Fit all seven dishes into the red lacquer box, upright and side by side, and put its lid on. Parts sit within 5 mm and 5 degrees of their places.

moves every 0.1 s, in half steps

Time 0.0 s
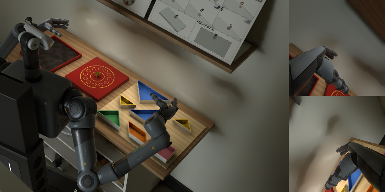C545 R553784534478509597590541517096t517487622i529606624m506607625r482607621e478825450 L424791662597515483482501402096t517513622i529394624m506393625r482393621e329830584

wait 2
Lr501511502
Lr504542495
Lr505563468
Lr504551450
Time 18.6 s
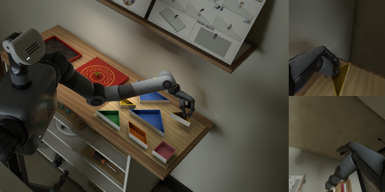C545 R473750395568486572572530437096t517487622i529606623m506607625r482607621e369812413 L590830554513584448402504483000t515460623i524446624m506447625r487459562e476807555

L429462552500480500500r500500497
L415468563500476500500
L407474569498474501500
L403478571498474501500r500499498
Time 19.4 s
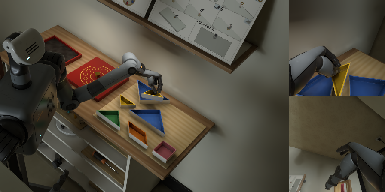C545 R473750395568486572572530438096t517487622i529606623m506607625r482607621e369812413 L551819584533584457416505445000t515460623i524446624m506447625r486458557e444821558

L402494573500472500500e409506523
L400494574500472500500e406498525
L403496575498472501500e410492521
L406500576498472501500t510461477e410488521
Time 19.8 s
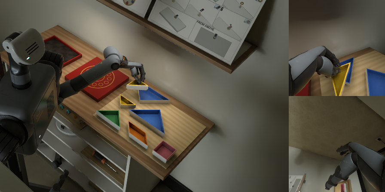C545 R473750395568486572572530438096t517487622i529606623m506607625r482607621e369811413 L529819600541584465430504429000t515460623i524446624m506447625r486457556e423821562

L408504573500474500500e408482517
L410506567501474502500e406474516
L422506555501478502500e418472510
L434504543500482500500e429470510
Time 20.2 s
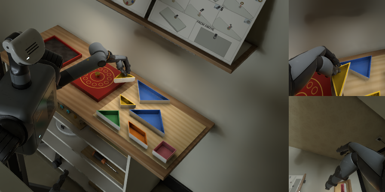C545 R473750395568486572572530437096t517487622i529606623m506607625r482607621e369812413 L511820614547584473444505417000t516460623i524446624m506447625r486457556e404816565

L455504526500488500500e451478504
L472504516500494500500
L486502509
hold
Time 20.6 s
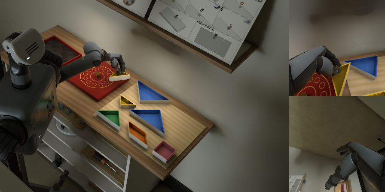C545 R473750395568486572572530437096t517487622i529606623m506607625r482607621e369812413 L506820617548584475447504415000t516460623i524446624m506447625r486457556e397813565

L500500500
Lt511460476i498520490
hold
L500500500500498500500
B500500503
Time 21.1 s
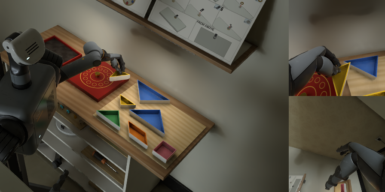C545 R473750395568486572572530437096t517487622i529606623m506607625r482607621e369812413 L506820617548584475448504415000t516460623i524446624m506447625r486457556e397813565

B500500512
B500500526
R501500502 L498500501 B500500540
B500500552
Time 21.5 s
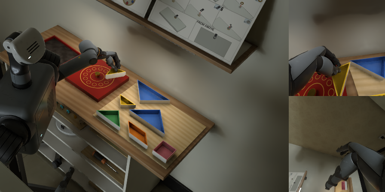C545 R479750400563487576576530442096t517487622i529606623m506607625r482607621e374812411 L497820624550584478454504411000t516460623i524446624m506447625r486457556e392813564

L497500504 B500500561
R501500502 B500500568
B500500573
B500500576
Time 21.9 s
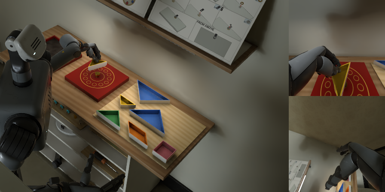C545 R496750418547487587586530459096t517487622i529606623m506607625r482607621e390812408 L469820640553584489472504404000t516460623i524446624m506447625r486457556e377813561

B500500576
B500500574
B500500569
B500500562
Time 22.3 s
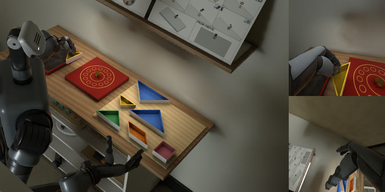C545 R509750440527486595593530478096t517487622i529606623m506607625r482607621e408812407 L434820652554584501494504400000t516460623i524446624m506447625r486457556e362813554

B500500552
B500500541
R501500497 L502498499 B500500529
B500500515
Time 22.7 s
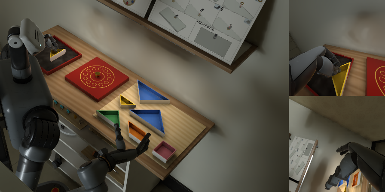C545 R515750455514486598595530491096t517487622i529606623m506607625r482607621e419812409 L412820654554584508507504400000t516460623i524446624m506447625r486457556e354813548

R498500496 L504498498
L504500498
hold
hold
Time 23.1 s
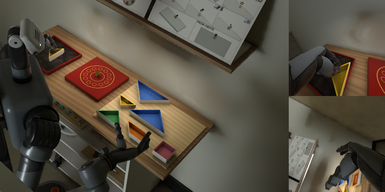C545 R515750455513486598595530492096t517487622i529606623m506607625r482607621e420812409 L412820654554584508508504400000t516460623i524446624m506447625r486457556e354814548

hold
L499506507
L496516515
L496528524500498500500
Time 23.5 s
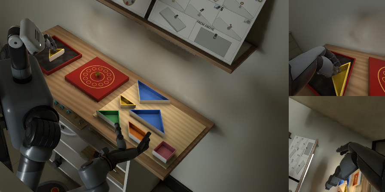C545 R515750455513486598595530491096t517487622i529606623m506607625r482607621e420812409 L411822656554584508508504400000t516460623i524446624m506447625r486457556e354814549

L494538529
L495540527
L496536520
R500500500 L496524511498498501500
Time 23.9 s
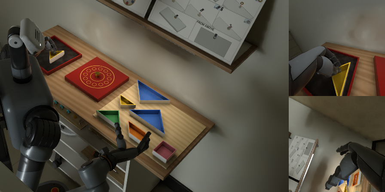C545 R515750455513487598595530491096t517487622i529606623m506607625r482607621e420812409 L410830662554584508509504400000t516460623i524445624m506447625r486457556e356815551

L497512504
hold
L499502498
hold
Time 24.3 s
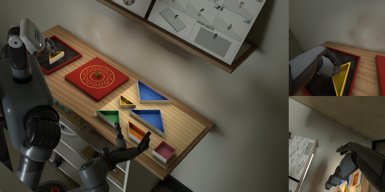C545 R515750455513487598595530491096t517487622i529606623m506607625r482607621e420812409 L410832662553584508509504401000t516460623i524445624m506447625r486457556e356815551

L502500499
hold
L503502496501502497500t512460476m500519489
L502506495501506497500
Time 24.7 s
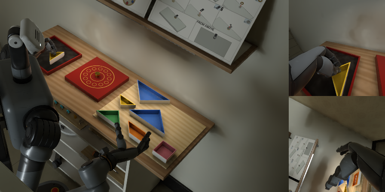C545 R515750455513487598595530491096t517487622i529606623m506607625r482607621e420812409 L410832662554584508509504400000t517460623i524445624m506447625r486457556e357815551

R499500498 L504510489500508496500
L505516487500510491500
L505522487500512491500
L504526489501510493500e477486493
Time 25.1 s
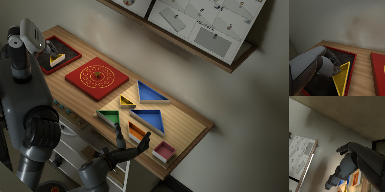C545 R515750455513486598595530491096t517487622i529606623m506607625r482607621e419812409 L411836659558581504502504400000t518460623i524445624m506448625r486457556e355814548

L503528492500506496500e474484497
L500528496e482488500
L501526497
L501526497499500498500t509461476i498523488m500518489
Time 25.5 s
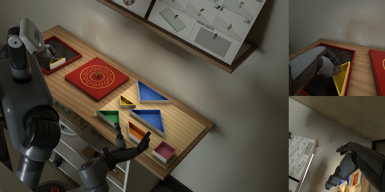C545 R514750455513487598595530491096t517487622i529606623m506607625r482607621e419812409 L412842658560580503499504400000t519459623i524444625m506448625r486457556e351812548

L502518499
L499518498
L499520498t507463478
hold
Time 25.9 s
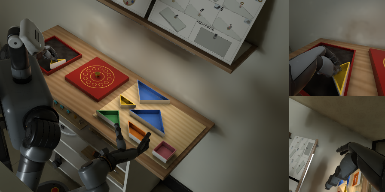C545 R515750455513486598595530492096t517487622i529606623m506607625r482607621e419812409 L412843658561579504499505400000t520457623i524442625m506448625r486457556e351812548

L502518499
L501518497i498526487
hold
hold
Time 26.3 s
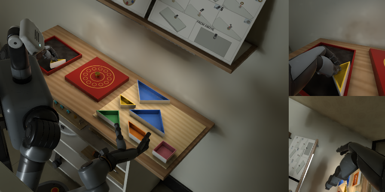C545 R515750455513486598595530491096t517487622i529606623m506607625r482607621e419812409 L412843658561579504499505400000t520457623i524442625m506448625r486457556e351812548

L501512497t505465480
L501508497
L501498497
L501486497
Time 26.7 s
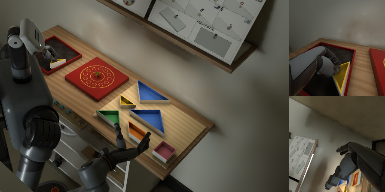C545 R515750455513486598595530491096t517487622i529606623m506607625r482607621e419812409 L412843658561579503499504400000t520457623i524442625m506448625r486457556e351812548

L502472499t504464479
L502464499
L500464500
L498470501
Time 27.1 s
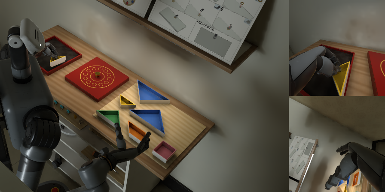C545 R515750455513486598595530491096t517487622i529606623m506607625r482607621e419812409 L412836658560580503499504400000t519458623i524443625m506447625r486457556e350811549

L500480500
R501500502 L498488501
hold
hold
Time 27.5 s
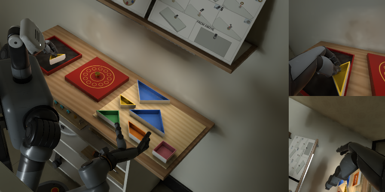C545 R515750455513487598595530491096t517487622i529606623m506607625r482607621e420812409 L412833658561580503499504400000t519458623i524443625m506447625r486457556e349810549

hold
L499500498505502502500
L497500495512502503500
L496502491521504503500
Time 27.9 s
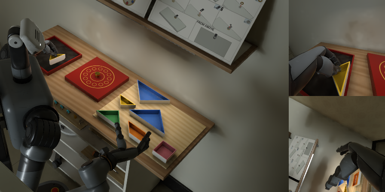C545 R515750455513487598595530491096t517487622i529606623m506607625r482607621e420812409 L411833658560580506498508400000t519458623i524443625m506447625r486457556e349810547

R499500498 L497506488529506504500t504464479m500518489e491494462
L497510488531506505500e483486464
L497516488528504502500e482484471
L497522493518502500500e487488482
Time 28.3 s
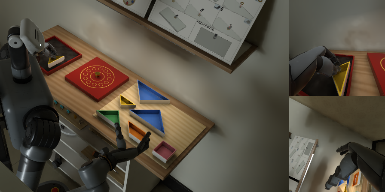C545 R515750455513486598595530491096t517487622i529606623m506607625r482607621e420812409 L411835656558579521494529405000t519458623i524443625m506447625r486457556e347808540

L498526496e493494495
L500526500502500499500e498498501
L500524500
L500518500
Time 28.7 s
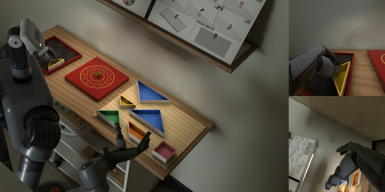C545 R515750455513487598595530491096t517487622i529606623m506607625r482607621e420812409 L410841656558578523494533406000t519458623i524443625m506447625r486457556e346808539

L502514499
L500510500t503465480
L500508500
hold
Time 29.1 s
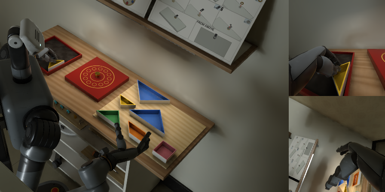C545 R515750455513486598595530491096t517487622i529606623m506607625r482607621e420812409 L410842656558578524494533406000t518458623i524443625m506447625r486457556e346808539

hold
L500504500t502473486i498521490m500514492
L500500500t500490497i499507498m500505498
Lt500501500i500499500m500499500
Lt500501500i500499500m500499500
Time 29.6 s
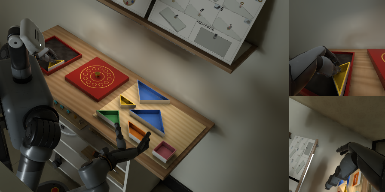C545 R515750455513486598595530491096t517487622i529606623m506607625r482607621e420812409 L410842656558578523494532406000t519459623i525442625m506446626r486457556e346808539

Lt500501499i500498499m500498499
L500500500t500502499i500498499m500498499
L500498500t499506500i500495500m500493500r500501502
L500494500t499512500i501492500m500489499r500501505
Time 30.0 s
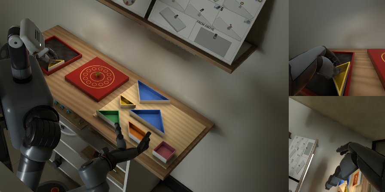C545 R515750455513487598595530491096t517487622i529606623m506607625r482607621e420812409 L410842656558578523494532406005t519462623i525438625m506443625r486458556e346808539

L503482501t499510501i501495500m500492500r500503506
L509470500t499505501i500499500r500502506
L526464499498500501500i500502500r500501505
L545460496496500502500t499500500r500500504e504506518
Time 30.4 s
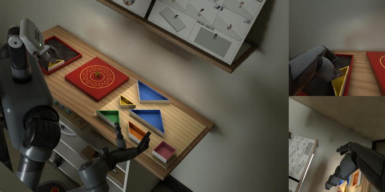C545 R514750455513486598595530491096t517487622i529606623m506607625r482607621e420812409 L413837656558578523494532405020t517471624i525434625m506435625r487460564e347809540

L568464494495500503500e506506531
L585472488494498501500e530522530
L601480480493498499500e542530528
L611486469491498500500e552534526
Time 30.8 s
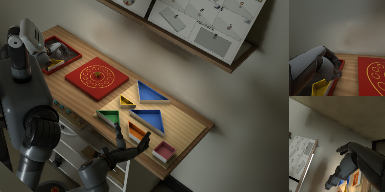C545 R514750455513486598595530491096t517487622i529606623m506607625r482607621e420812409 L431831653557580519495527404020t517471624i525435625m506435625r487460566e352813546

L613488457492498502500e548526526
L610490447492498502500e550524521
L604490439491500500500e542520522
L601492434491500500500e544520519
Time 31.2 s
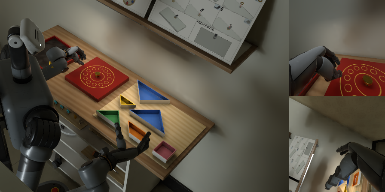C545 R515750455513487598595530491096t517487622i529606623m506607625r482607621e419812409 L455828642556581515496521402020t517471624i525435625m506435625r487460566e363818551

L597494429491500500500e540514523
L595496421491500500500e544512519
L588498416489498501500e545512516
L584498411489498501500e547512515
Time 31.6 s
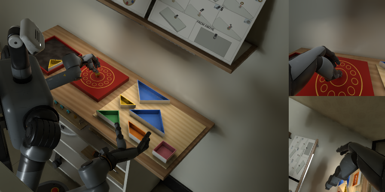C545 R515750455513487598595530491096t517487622i529606623m506607625r482607621e420812409 L475827625556582510497514401020t517471624i525435625m506435625r487460566e373821555

L579496407489500501500e547510515
L575498406489500501500e548508517
L578500407489500501500e557506517
L579502411489500501500e566504522
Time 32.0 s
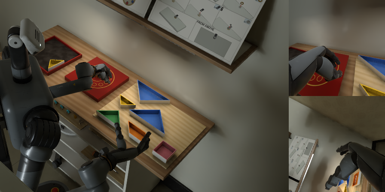C545 R515750455513486598595530491096t517487622i529606623m506607625r482607621e419812409 L492827605555583504498507400020t517471624i525435625m506435625r487460566e384823558

L586504416489500501500e575500533
L592506423489498501500e586496527
L596504427489498501500e595490528
L599506428489500501500e597480531
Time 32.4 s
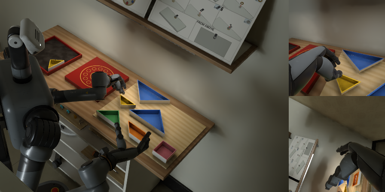C545 R515750455513487598595530491096t517487622i529606623m506607625r482607621e419812409 L512828587555584499500499400020t517471624i525435625m506435625r487460566e402822564

L600508432489500501500e598472533
L599510433488500499500e599466526
L589514440491500500500e588466513
L579516447491500500500e578462509
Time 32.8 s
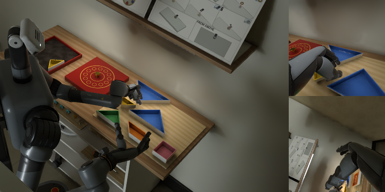C545 R515750455513487598595530491096t517487622i529606623m506607625r482607621e420812409 L533831573554584494500492400020t517471624i525435625m506435625r487460566e423815570

L561516460493500499500e561466511
L542516471495500498500e542474509
L524514484e524484504
L510510493
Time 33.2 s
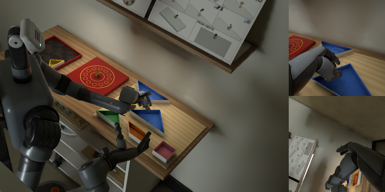C545 R515750455513487598595530491096t517487622i529606623m506607625r482607621e419811409 L544834566555583491501489401020t517471624i525435625m506435625r487460566e433809571

L504506498498500501500
hold
hold
hold
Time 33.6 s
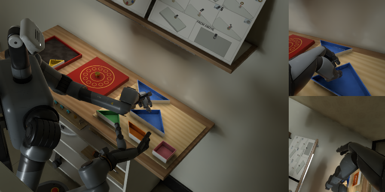C545 R515750455513486598595530491096t517487622i529606623m506607625r482607621e419811409 L544835565554583490501488401020t517471624i525435625m506435625r487460566e434809571

L500504504
L500510509
L502522513
L502530514
